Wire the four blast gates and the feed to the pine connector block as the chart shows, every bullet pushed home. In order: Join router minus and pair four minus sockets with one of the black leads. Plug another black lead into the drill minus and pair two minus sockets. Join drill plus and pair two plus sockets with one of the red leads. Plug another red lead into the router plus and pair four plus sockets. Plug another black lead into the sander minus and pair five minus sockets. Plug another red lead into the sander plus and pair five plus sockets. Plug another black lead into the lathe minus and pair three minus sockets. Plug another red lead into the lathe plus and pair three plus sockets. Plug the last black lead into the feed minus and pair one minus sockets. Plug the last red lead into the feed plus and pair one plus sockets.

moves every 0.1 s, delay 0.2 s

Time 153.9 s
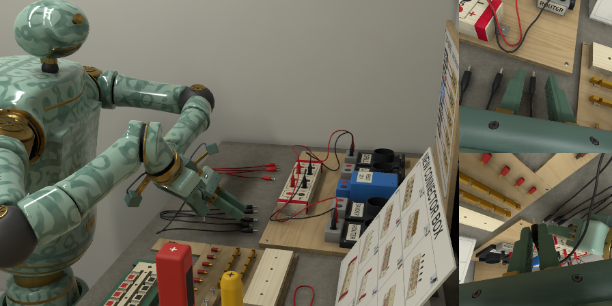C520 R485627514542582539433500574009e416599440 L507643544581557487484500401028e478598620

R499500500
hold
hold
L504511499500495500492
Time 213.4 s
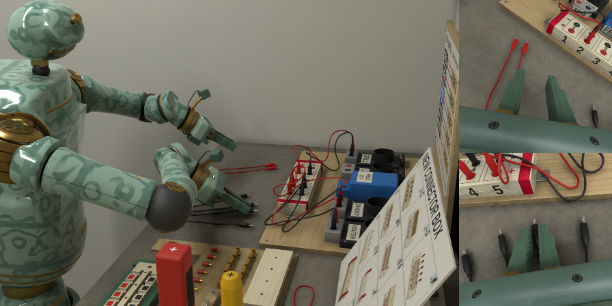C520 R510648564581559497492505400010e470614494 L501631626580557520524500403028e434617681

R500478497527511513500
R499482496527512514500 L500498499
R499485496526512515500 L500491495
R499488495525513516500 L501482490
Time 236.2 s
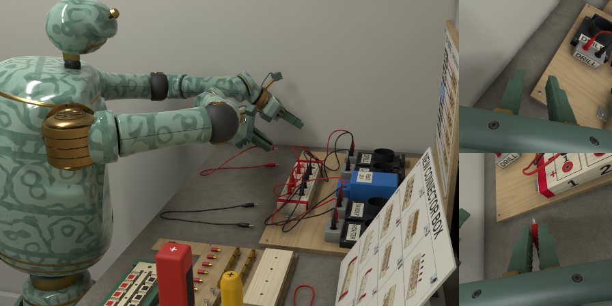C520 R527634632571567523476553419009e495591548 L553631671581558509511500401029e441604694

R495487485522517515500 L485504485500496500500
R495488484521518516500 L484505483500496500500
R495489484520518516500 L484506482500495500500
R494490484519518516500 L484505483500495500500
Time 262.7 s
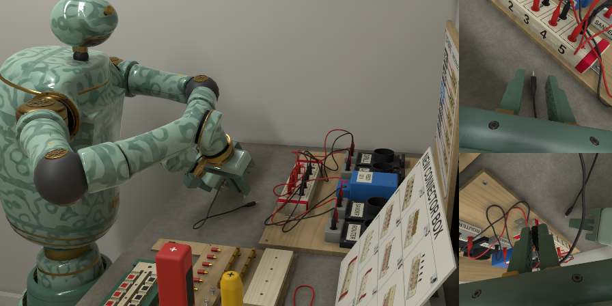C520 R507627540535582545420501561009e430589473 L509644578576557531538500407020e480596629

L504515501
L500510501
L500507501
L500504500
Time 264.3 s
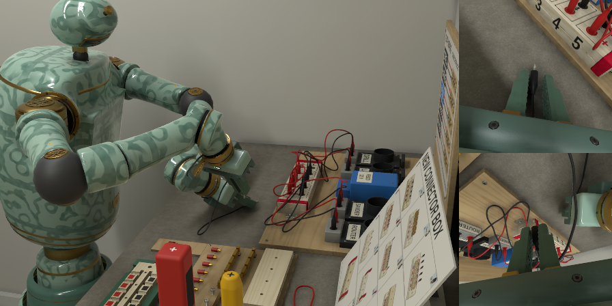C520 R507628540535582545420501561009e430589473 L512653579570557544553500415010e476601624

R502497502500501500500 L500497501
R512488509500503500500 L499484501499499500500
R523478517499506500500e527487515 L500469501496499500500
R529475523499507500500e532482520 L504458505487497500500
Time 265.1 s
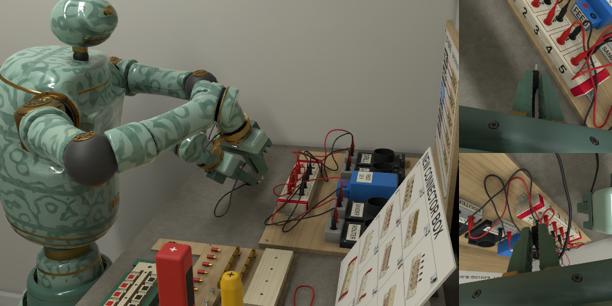C520 R521617550539583540428500569009e447582483 L515635581567567532558480421009e484588638

R535491527500509499500 L528477527468488505500
R536494527500509499500 L530483529469488506500
R537496527500509499500 L530486529470488507500
R536499527500509499500 L530491529471487509500
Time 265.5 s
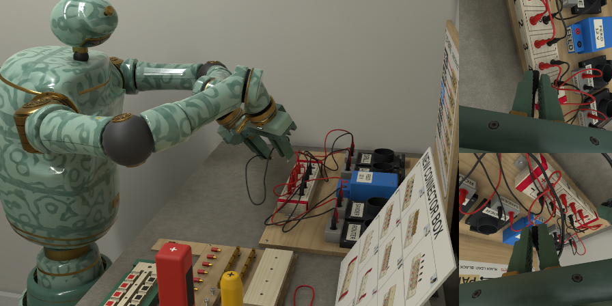C520 R539613562544583534438500578009e460579497 L528622593557582504574452452009e489591661

R536501527500509499500 L530494530471486511500
R536505527500510499500 L530498530472486513500
R535509526500510498500 L529500528473487515500
R534514525500511498500 L527503525474486517500
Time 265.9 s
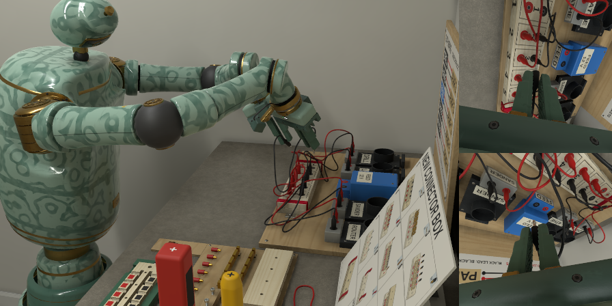C520 R553613571547583529447500585009e471578515 L540620603545587481587452485009e488598677

R531520523500511498500 L523507523476486518500
R524528517501511498500 L519511519477486520500
R515534511501509498500e503514524 L513514514479487519500
R507533504500506498500 L506521506487491513500
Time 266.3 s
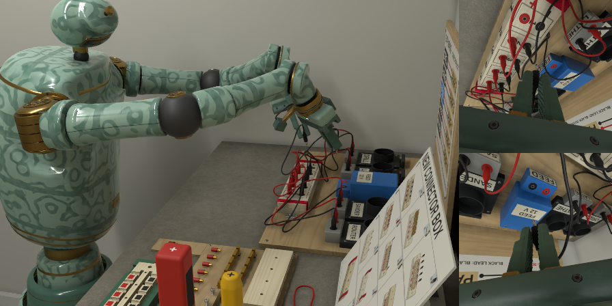C520 R567620581552583522461500592009e477582534 L552622614526586457596479517010e486602681

R502530500 L502527502494496506500
R499524499 L499528499498499502500
R499519499 L499523500
R499511500 L499512500
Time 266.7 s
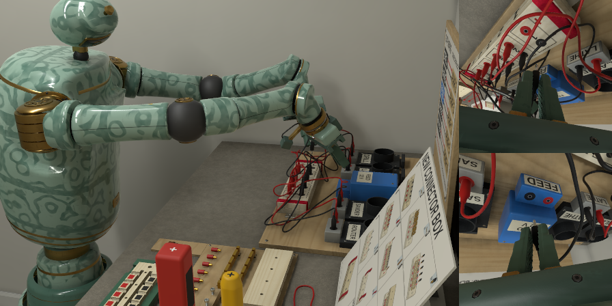C520 R570633583555582518468501595009e477588537 L554632616517582445596500529010e485608681

L499504500
L499500500
hold
hold
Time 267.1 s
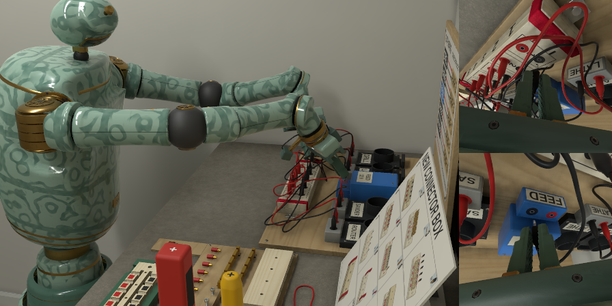C520 R570637583555582518468501595009e477589537 L554637616517582445596500529010e484610681

R499503499 L500501498
R499506499 L500502497
R499506499 L500504497
R499505500 L500504500
R499505500 L500502504
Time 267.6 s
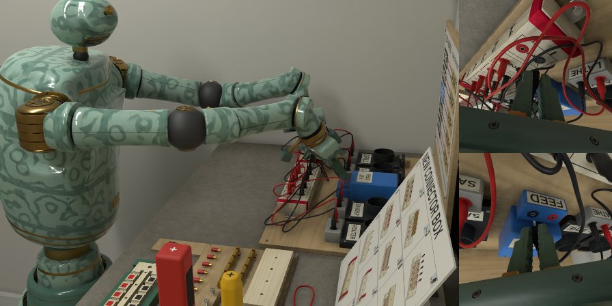C520 R570639582555582518468501595009e477590537 L555638615517582445596500529010e484610680

R499505500 L501500507
R499504500 L502499508
R500504500 L502499508
R500504500 L503499509
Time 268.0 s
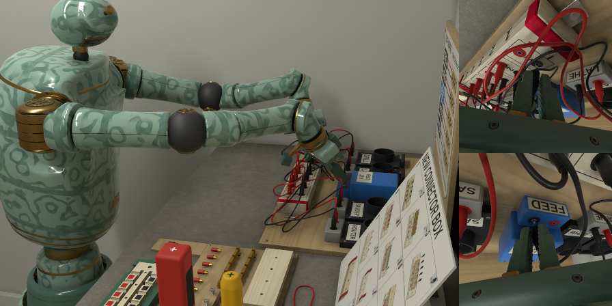C520 R570641582555582518468501595009e477591537 L555639617516582445596500529010e484610681

L503500509
hold
R500501500
L498499495
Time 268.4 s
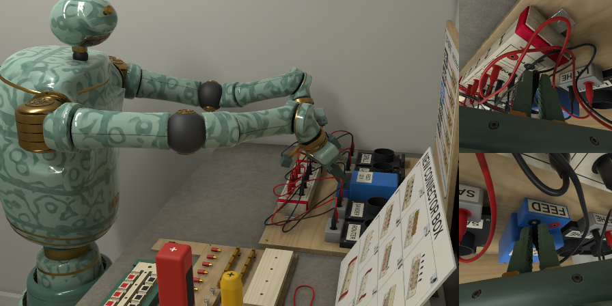C520 R570642582555582518468501595009e477592537 L556639621516582445596500529010e484610682

L496499491
L496499489
L496499490
hold
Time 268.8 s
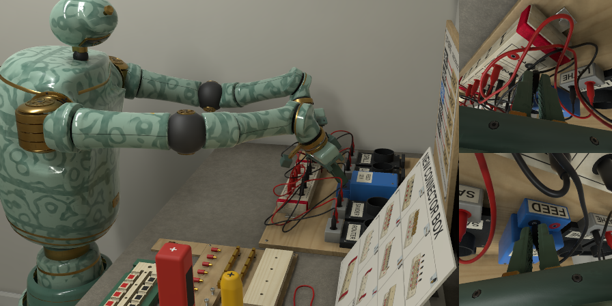C520 R570642582555582518468501595009e477592537 L555639618517582445596500529010e484610681

L499501498
L500503500
L500504500
L500504500
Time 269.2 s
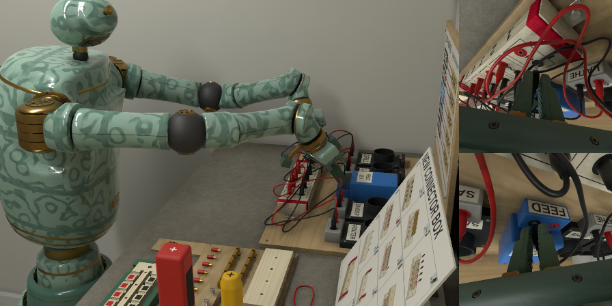C520 R570642582555582518468501595009e477592537 L555639616517582445596500529010e484611681

L499505500
hold
hold
hold
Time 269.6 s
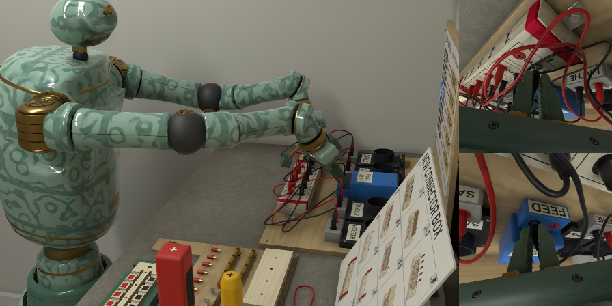C520 R570642582555582518468501595009e477592537 L555640617517582445596499529010e484612681

L499502499
hold
R500503500 L499505499
R500508500500500501500 L499509499502500501500
R500512500500500502500 L500513499
R500514500499500503500 L500515499503501502500
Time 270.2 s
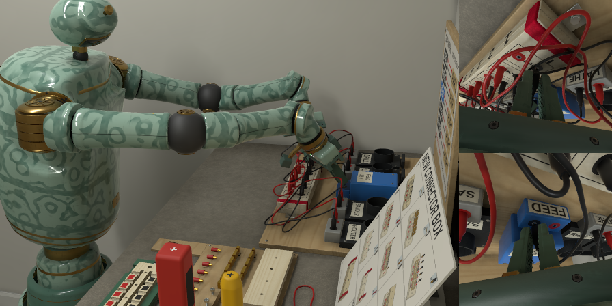C520 R570642582555582518468501595009e477592537 L555641617517582445596499529010e484612681

R501515500 L500516499
R500511500499499503500
R500507500500499502500 L500508499501500502500
R500500500500500500500 L500501500500500502500
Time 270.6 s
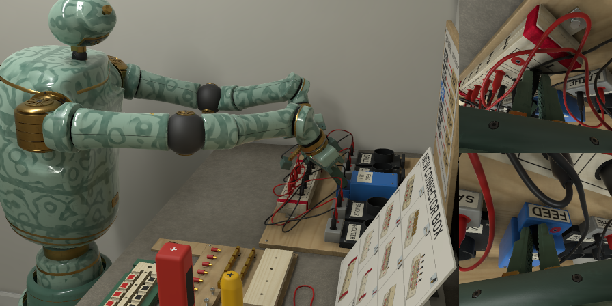C520 R570644582554582518468501595009e477593539 L555642616518582446596499529010e484612680

R500497500 L500498500499500501500
R500496500500500500500
hold
hold
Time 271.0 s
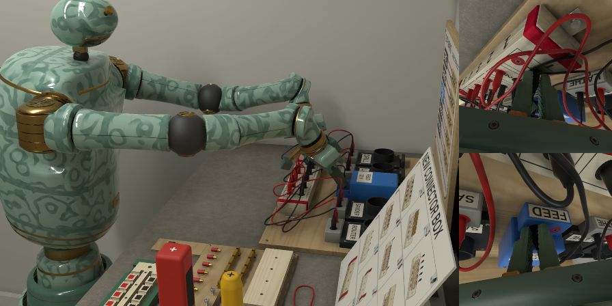C520 R570644582554582518467501595009e477593537 L555642616516582445596501529010e484612680

R500497500501500499510 L499498500500500499510
R500498500501500499507 L499499500500500499506
R499500500500500499500
R498499500 L499499501
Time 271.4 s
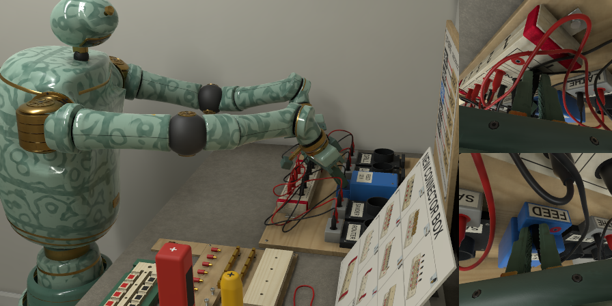C520 R570643582554582519467500595018e477593537 L555642616516582445596500529020e484612681

R494488498 L498486506
R489476495500500500512e499482482 L496471512500500500512
R488466495 L495459512
R490462496 L496454508
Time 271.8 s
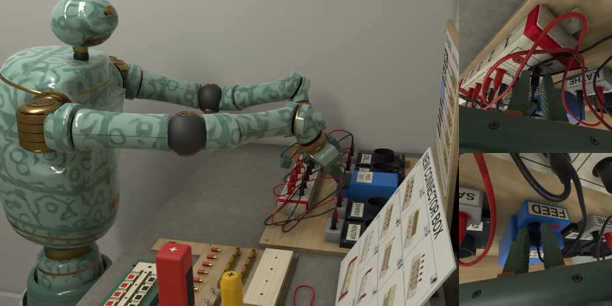C520 R569640582555582518467500595016e476589533 L554638618517582445596500529016e484610683

R495458498 L498451503
R499459500 L499455499
R500472501 L500471498
L500489499
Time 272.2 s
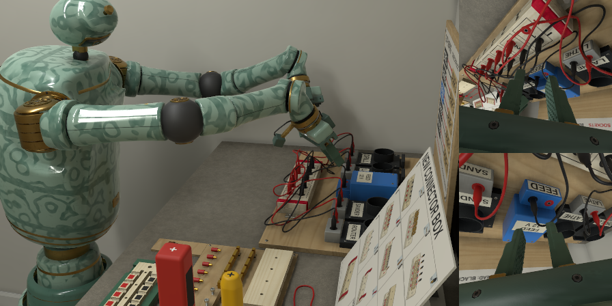C520 R565623581555582519467500595028e476580530 L553618621517582445596500529028e486599684

L500499500
hold
hold
B499493499
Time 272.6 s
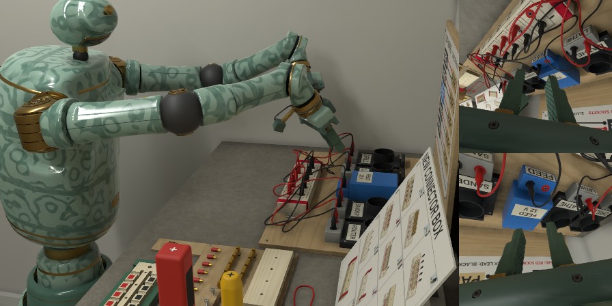C520 R566619581554582519467500594028e476579531 L554614621516582445596500529028e486597683

B497480499
B495467500
B493457500
B492451499
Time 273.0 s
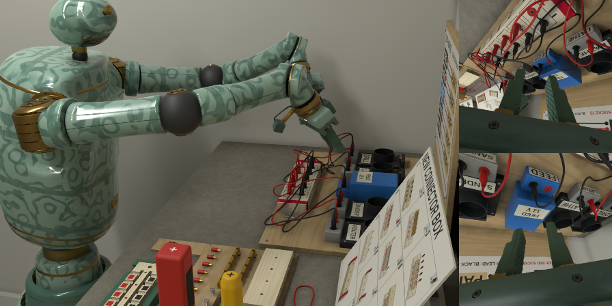C520 R564619576554582518467501595028e474579523 L552614616516582445596500529028e484597676

B492450499
B492454500
B493460500
B496472499
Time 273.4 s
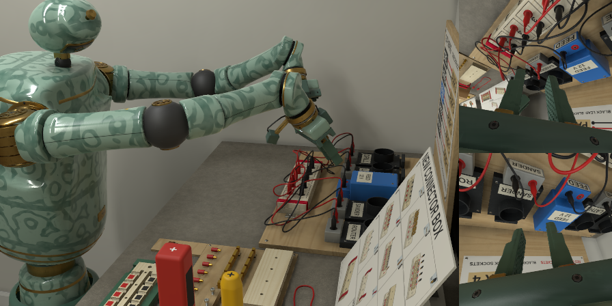C520 R559619555555582518468500595028e468579503 L547614595516582445596500528028e479597655

B498486500
hold
hold
hold
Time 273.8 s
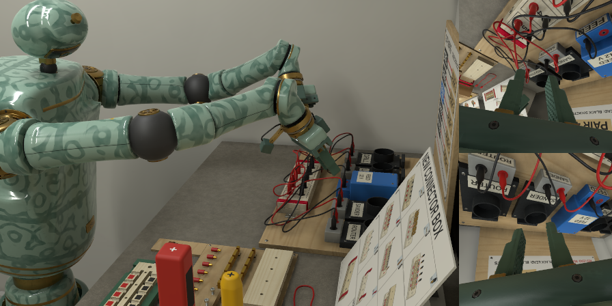C520 R556619545554582519467500595028e466579496 L544614585516582445596500528028e477597648

hold
hold
R499499501
hold
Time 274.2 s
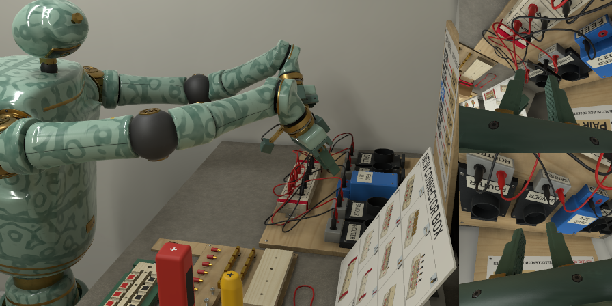C520 R556619545555582518468500595028e466579496 L544614585516582445596500528028e477597648

hold
R495503481490493501500 L490499499499495499500
R491507463480485503500 L481499499499491498500
R489507454476481505500 L477500499499490498500
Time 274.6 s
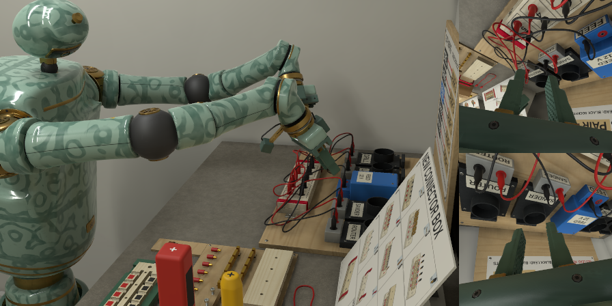C520 R556619545554582518466502594028e466579495 L544614585517582445596500529028e477598650

R489506453477481506500 L477500499498490498500
R489506452477481507500 L477500500497489498500
R489506452478480508500 L477499499497489498500
R489506452479480509500 L477499499497490498500
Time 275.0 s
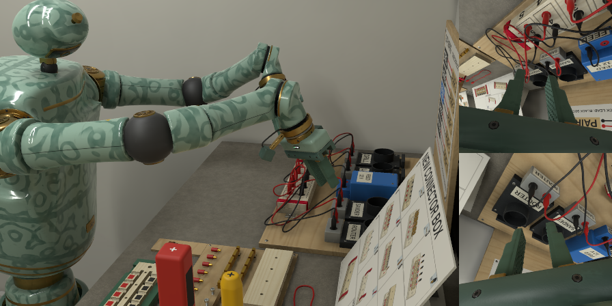C520 R551622526544590502442527577028e464579488 L535614586528580447590497544028e472603661

R489506452479480511500e497498491 L477500499497490497500
R489508453479479512500e498498493 L477500499497490497500
R490509456481479513500 L477500499497490498500
R490512458482479514500 L477499499497490498500
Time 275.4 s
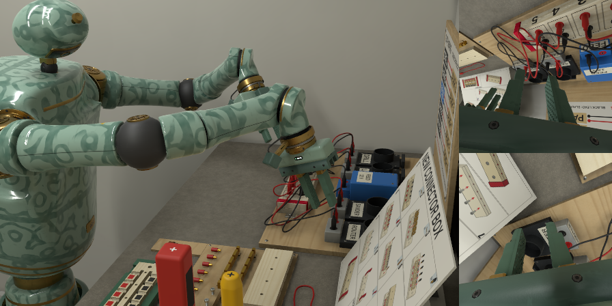C520 R546625506532594486418535546028e462578483 L525614586540576449581496558028e468605669

R491514461482480515500 L478499499496490498500
R492517467483480516500 L478499500496491497500
R493522473485480516500 L478500500496491497500
R495528482488483514500 L478500499496491497500
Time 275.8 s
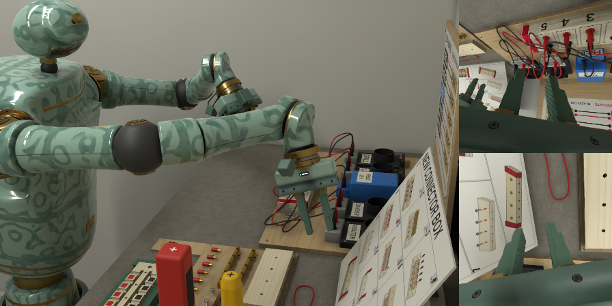C520 R541631489518594470403522510028e463582483 L516613586551571451571497570028e464606674

R497530490490487512500 L479500499496491498500
R499526496494493507500 L483499499497492498500
R500519499 L487499500497494498500
R499510500 L491499499
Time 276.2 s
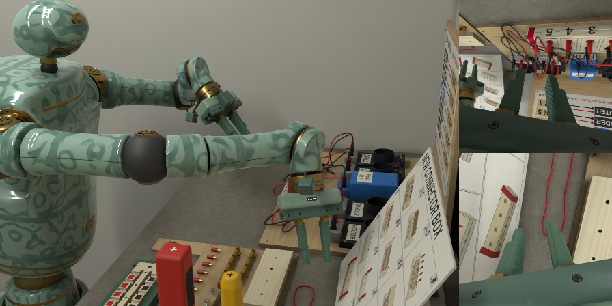C520 R539643482507591459401501485028e465589489 L507613586560566455561499579028e463606676

R499503500
hold
hold
R499506500500500500488
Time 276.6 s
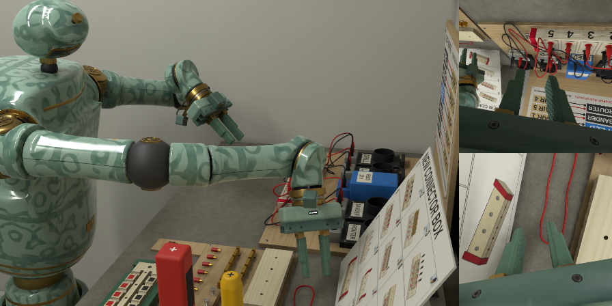C520 R539647482507590458401500484028e465591489 L504613586562564456558500581028e462607676

R499512500
R499514500
R500512500
R500511500
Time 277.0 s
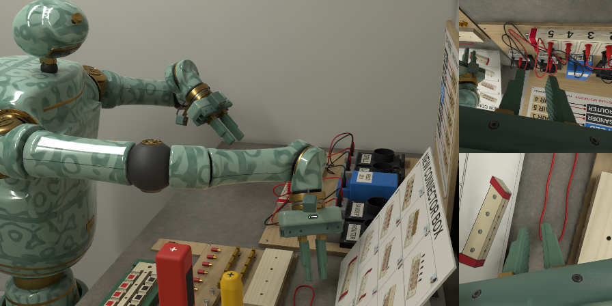C520 R539651482506590458401500484016e465593489 L504613586562564455558500581028e463607676

R499509500
hold
hold
R500501500
